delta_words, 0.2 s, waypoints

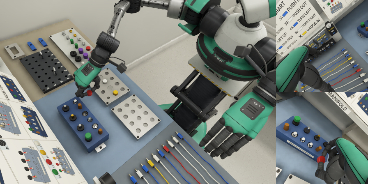R -110 630 435, 1 100 1, -74 1 -67, 8, tips 18 31 106, 18 63 108, 6 45 63, -10 42 56, -22 41 51. L 269 431 209, 0 100 0, 74 0 67, 96, tips 15 12 123, 21 -106 124, 4 -106 125, -13 -107 122, -28 -104 102. Base. Camera 727, 11 80 59, 99 -13 0

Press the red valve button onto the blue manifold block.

R left 7 near 56 tipaway 0 close 8t500505498i501494497m500500500r500500500l500500500 L right 0 tipaway 0 B500500500
